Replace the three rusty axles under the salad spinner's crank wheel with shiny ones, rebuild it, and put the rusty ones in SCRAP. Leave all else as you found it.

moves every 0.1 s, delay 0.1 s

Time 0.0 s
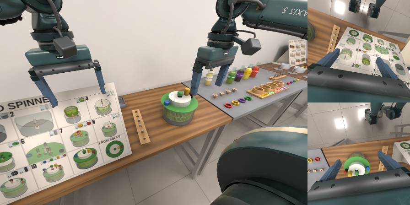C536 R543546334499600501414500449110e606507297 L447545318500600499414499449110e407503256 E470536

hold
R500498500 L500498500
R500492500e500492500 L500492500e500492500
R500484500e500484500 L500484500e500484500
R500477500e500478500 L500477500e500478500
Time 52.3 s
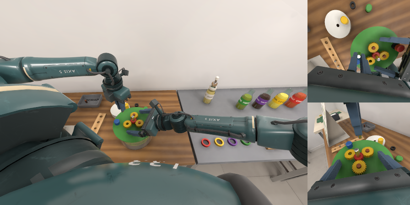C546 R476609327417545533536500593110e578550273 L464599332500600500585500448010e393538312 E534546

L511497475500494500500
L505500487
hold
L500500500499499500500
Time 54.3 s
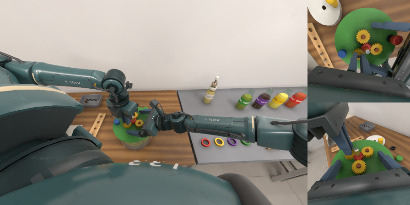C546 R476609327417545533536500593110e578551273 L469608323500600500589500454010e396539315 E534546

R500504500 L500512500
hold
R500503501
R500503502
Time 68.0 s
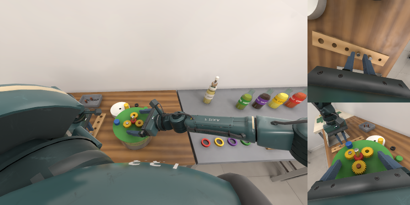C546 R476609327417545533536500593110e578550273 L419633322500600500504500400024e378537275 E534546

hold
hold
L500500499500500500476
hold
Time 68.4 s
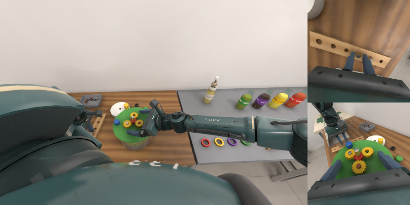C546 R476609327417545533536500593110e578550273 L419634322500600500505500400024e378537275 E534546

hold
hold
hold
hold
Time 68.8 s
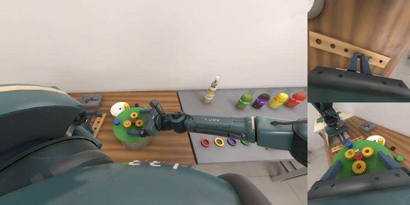C546 R476609327417545533536500593110e578550273 L419634322500600500505500400010e378537275 E534546

L500499501
L500492501
L500484500
L502477500500496500500
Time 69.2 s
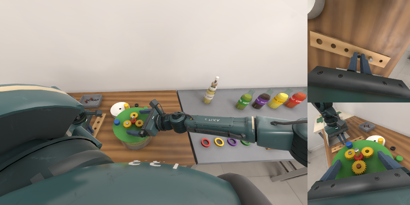C546 R476609327417545533536500593110e578550273 L419632322500600500504500400010e378537273 E534546

L505473502500491500500
L510469506500487500500e499502492
L515467508500484500500e500505498
L521465510500482499500e500507507
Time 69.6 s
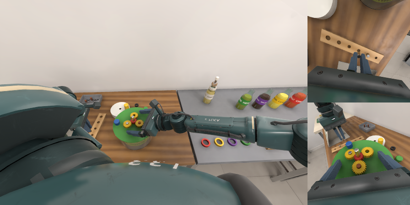C546 R476609327417545533536500593110e578550273 L421620324500600500518500402010e378537270 E534546

L525465511500482499500
L528466511500482500500
L531467511500482500500
L535469511499482500500
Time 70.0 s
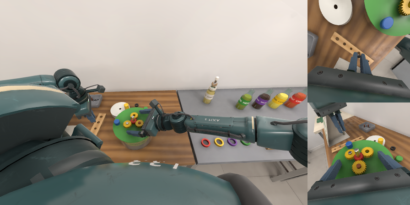C546 R476609327417545533536500593110e578550273 L432606328500600500543500410010e379538279 E534546

L538472511499482500500
L540477511500482500500
L542482509500482499500
L545489507500481499500
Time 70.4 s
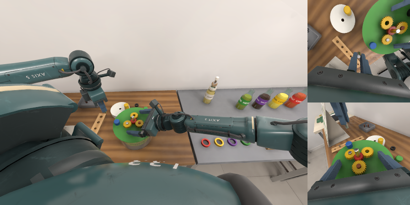C546 R476609327417545533536500593110e578550273 L448595333500600500565501424010e385538297 E534546

L547496505500481499500
L547504503500482500500
L544510501500483500500
L533513500500486499500
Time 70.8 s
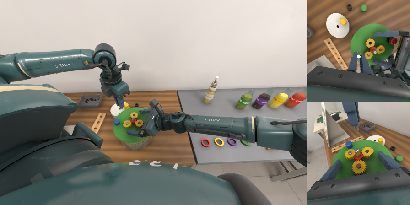C546 R476609327417545533536500593110e578550273 L467594335499600500582501443010e397538317 E534546

L520512499500490499500
L509508500500494499500
hold
hold
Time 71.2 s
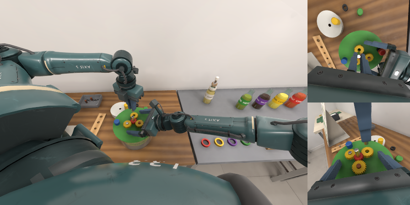C546 R476609327417545533536500593110e578550273 L475598335500600500589500454010e401538321 E534546

hold
hold
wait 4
L500508499
R500501500 L501516499
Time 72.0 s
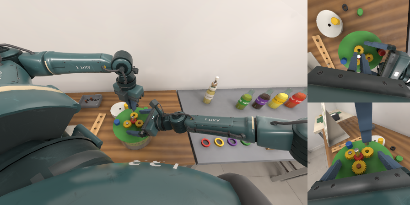C546 R476609327417545533536500593110e578550273 L474599336500600500589500454010e401539321 E534546

L501518499
L500514499
L500511500
R500500500 L500511500
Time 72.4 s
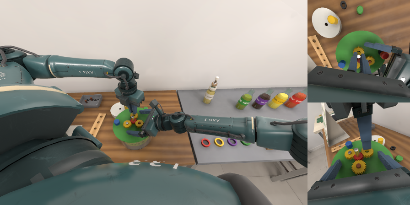C546 R476609327417545533536500593110e578551273 L475605335500600500589500454010e402540321 E534546

R500501500 L500511501
R500503500 L500511500
R500504500 L500511500
R500505500 L500511500
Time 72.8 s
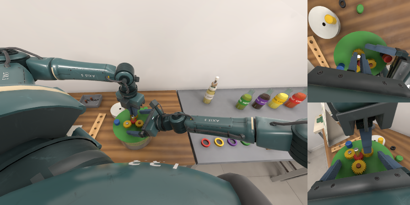C546 R476610327417545533536500593110e578551273 L475609335500600501589500454010e402541322 E534546

L500509500
hold
hold
L499505500
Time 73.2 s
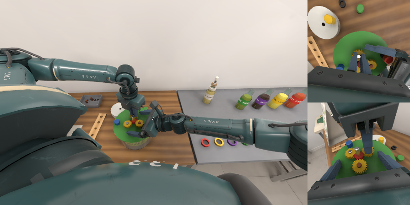C546 R476610327416544532536501593110e578552273 L475610336500600501589500454010e402541323 E534546

L500502500
L500500500
L500498500
hold
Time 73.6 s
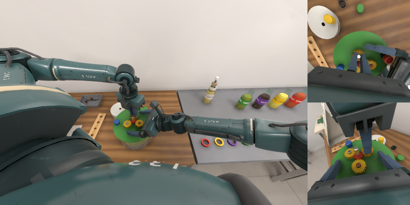C546 R476610327416544532536501593110e578552273 L475609335500600500589500454010e402541322 E534546

hold
R502499500 L500499500500500500514
R504496499
R509495497
R512498495 L500498500
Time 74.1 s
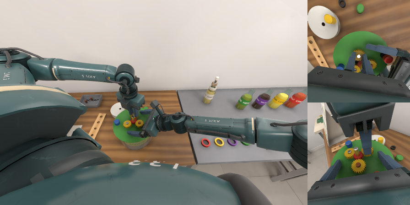C546 R477609326417545532536500593110e580550272 L475609335500600500589500454024e402541322 E534546

R510500497 L500490500
L500481500500499500500
R500500500 L499481501500493500500
L499486501499486500500
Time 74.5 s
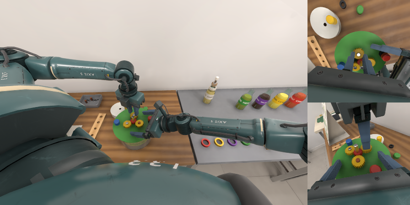C546 R480609325417545533536500593110e582550272 L475604335500600501590500455024e401540321 E534546

L498489502499482500500
L498489504500482500500
L497489504500482500500
L498488504500482500500
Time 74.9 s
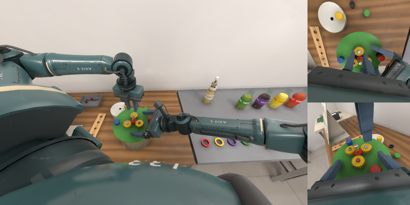C546 R480609325417545533536500593110e582550272 L474599336500600500598500479024e401539321 E534546

L497488504500483500500
L497487503500483500500
L498487502500482500500
L498487500499482500500
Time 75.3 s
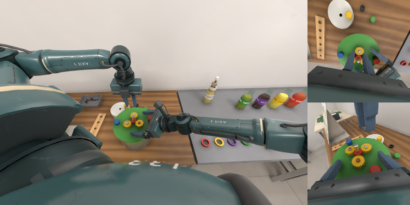C546 R480609325417545533536500593110e582550272 L473594338500600500600500504024e400538320 E534546

L499487497499482500500
L500488493500482500500
L503492489500483500500
Re501500500 L506496486500483500500e504495504
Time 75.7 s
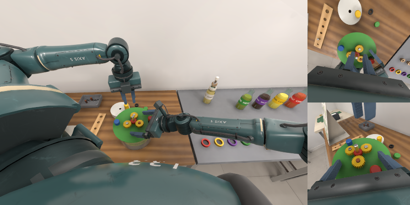C546 R480609325417545533536500593110e582550272 L473589336500600501595499530024e400537319 E534546

L511502483499482500500
L514508482500482500500
L515518480499483500500
L516524482499483500500
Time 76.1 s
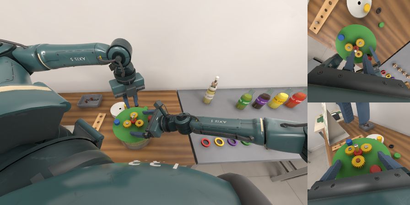C546 R480609325417545533536500593110e582550272 L477590329500600501585500553024e403536323 E534546

L512525487500486500500
L508522492500490500500
L503513496
hold
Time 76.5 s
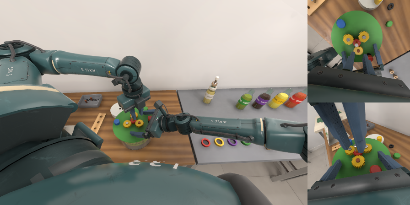C546 R480609325417545533536500593110e582550272 L482600324500600500574500567024e407538327 E534546

L500500500
L500500500
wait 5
L500507500
L501514500
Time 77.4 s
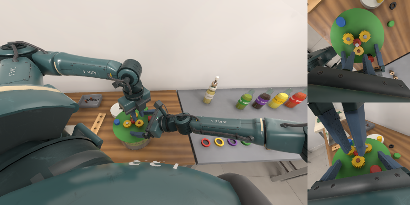C546 R480609325417545533536500593110e582550272 L482600324500600500574500567024e407538326 E534546

L501518500
L501517500
L500514500
L500511500500499500476
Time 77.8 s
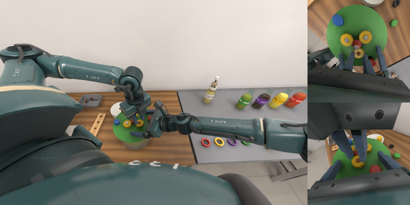C546 R480609325417545533536500593110e582550272 L482607324500600500574500567024e408540327 E534546

R500502500 L500506500
R500504500
R500504500
R500503500
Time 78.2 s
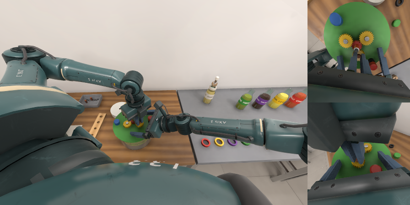C546 R480610325417545533536500593110e582551271 L482609324500600500573500568010e409541327 E534546

R500506500
R500509500
R501513499 L500498500
R502515499 L500495500
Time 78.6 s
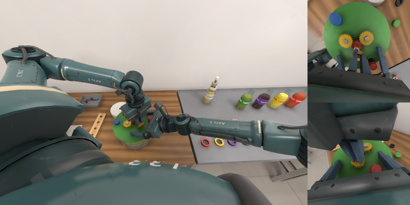C546 R479610326416543532536501593110e582553271 L482609324500600500573500568010e409541328 E534546

R502516499 L500491500
L500488500
L500486500
L500487501
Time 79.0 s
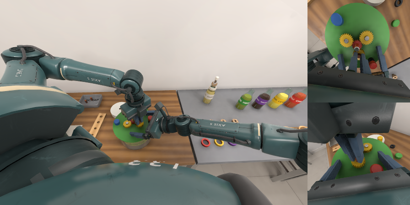C546 R479610326415542533536501593110e583555271 L482607324500600500574500568010e408540327 E534546

L500489502
L499490502
L499489501
L500488501
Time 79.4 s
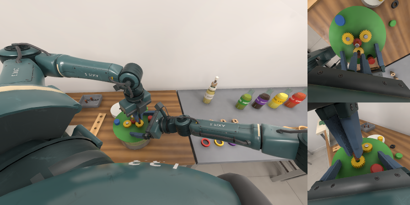C546 R479610326415541533536501593110e583555271 L482602324500600500573500568010e407539327 E534546

L500492501
hold
hold
hold
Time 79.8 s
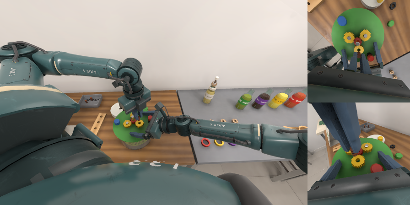C546 R479610326415541533536501593110e583555271 L482599324500600500573500568010e407539327 E534546

hold
L500501502
L500501503
L500501503
hold
L500501502
hold
R502515500 L499500503
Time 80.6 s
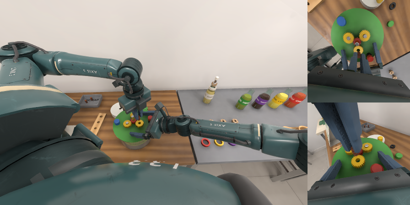C546 R479610326415541533536501593110e583555271 L482599325500600500573500568010e408539327 E534546

R502511500 L493494508
R502506500 L485488516
R501500500 L474488527500501500500
R500496500 L465492534
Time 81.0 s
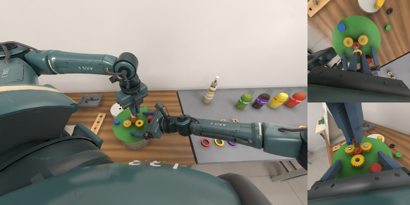C546 R480610325416543532536501593110e583553271 L476595330500600500574500567010e402538322 E534546

L460497538500502500500
R500498500 L459500538501502500500
L459505537501502500500
L458509536501502501500
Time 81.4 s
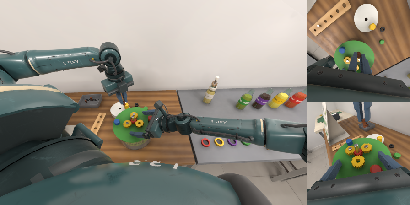C546 R480609325417545533536500593110e582550271 L459595345501600500576500566010e393538311 E534546

L458514534
L458518532
L457521529500499500500
Re499500500 L457523527500498500500e495503492
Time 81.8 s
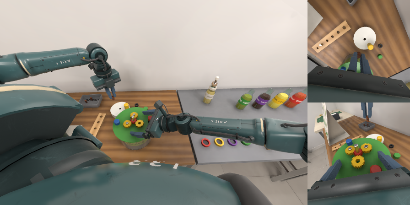C546 R480609325417545533536500593110e582550272 L442602359500600500576500565010e389538306 E534546

L457524526501497500500
L457523527501497500500
L456523526500496501500
L457523526501496501500
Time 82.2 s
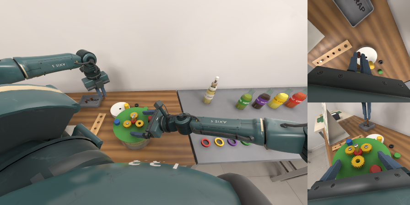C546 R480609325417545533536500593110e582550272 L423612369500600499573500569010e389539306 E534546

L457523525501496500500
L457524525501496500500
L459525524500496500500
L463526522500497501500
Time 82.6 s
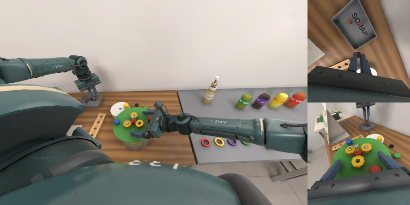C546 R480609325417545533536500593110e582550272 L405622379501600500569500573010e393539311 E534546

R500500500 L476529515
L490530507501499500500
L498524501
L500516500
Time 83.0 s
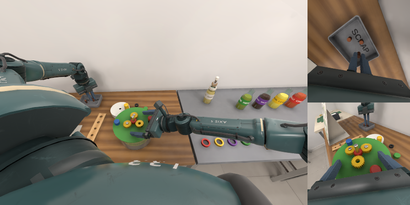C546 R480609325417545533536500593110e582550271 L398633383500600500567500574010e398542317 E534546

L501507500
L501503500500500500511
hold
hold
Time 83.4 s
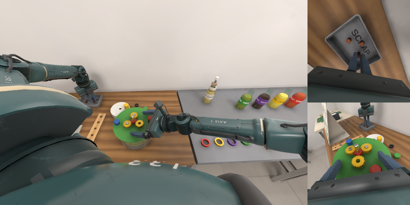C546 R480609325417545533536500593110e582550272 L398635383500600500567500574020e398543318 E534546

hold
L501497499500500500503
L501487499
L502476499500498500500
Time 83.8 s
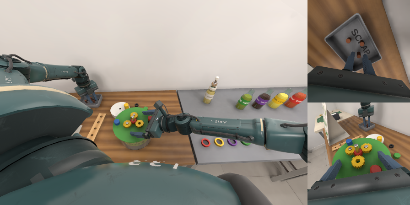C546 R480609325417545533536500593110e582550271 L399633383500600500567500574024e398542317 E534546

L509467492500492500500
L519464484499486500500
L527467474499483500500
L532473467500483500500e482497472
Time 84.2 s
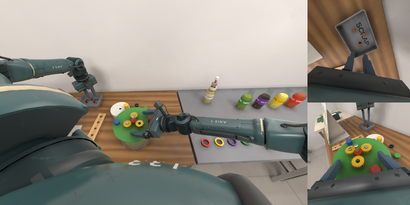C546 R480609325417545533536500593110e582550272 L406619377500600500554500584024e391539308 E534546

L534479462500484499500e482499472
Re500499500 L535482459499484499500e486501474
L533485456499484499500
L531488454499484500500
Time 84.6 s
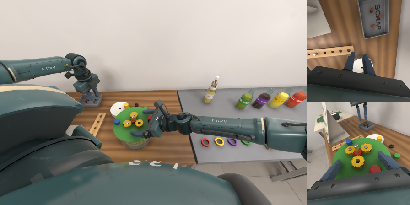C546 R480608325417545533536500593110e582550272 L420611361500600501533499594024e384538297 E534546

L526491451499484500500
L522493449499484499500
L513497446499484499500e488499465
L503501444499483499500e490500458
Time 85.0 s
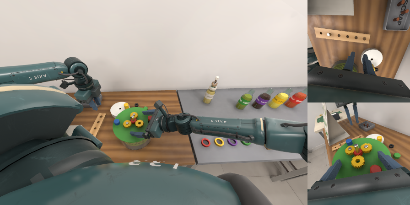C546 R480609325417545532536500593110e582550272 L429608340500600501511499599024e380537285 E534546

L491507446499482499500e491498450
L482514450499482500500e493494446
L476523457499482500500e498492452
L476530466499483500500e500494462
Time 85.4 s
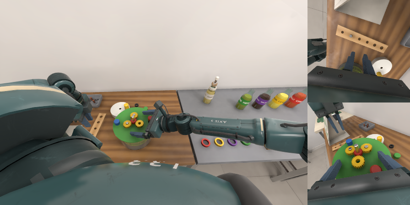C546 R480609325417545533536500593110e582550272 L423613319500600501485499599024e378535264 E534546

L483531478499486500500e501500481
L491527489499490500500e499503494
L496516497500495500500
hold
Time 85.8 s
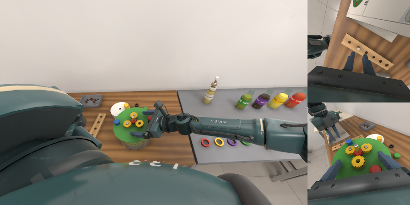C546 R480609325417545533536500593110e582550271 L418624313500600500470500595024e378536259 E534546

hold
hold
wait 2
L500500499
L500499499
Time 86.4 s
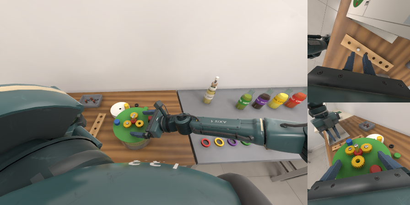C546 R480609325417545533536500593110e582550272 L418624313500600500470500595024e378536259 E534546

hold
hold
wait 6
L499508499
L499516499
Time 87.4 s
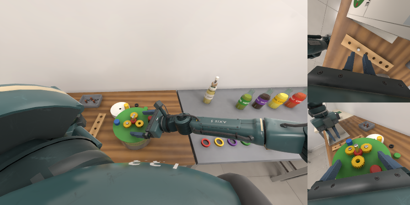C546 R480609325417545533536500593110e582550272 L418624313500600500470499595024e378536259 E534546

L499520499
L499520500
L499517500
L500513500
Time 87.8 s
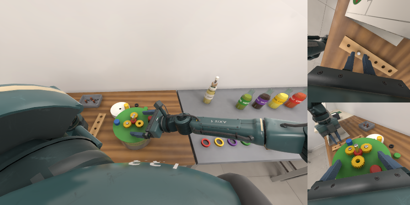C546 R480609325417545533536500593110e582550272 L418632312500600500470500595024e378538263 E534546

hold
L500502500
hold
L500500500500500500476
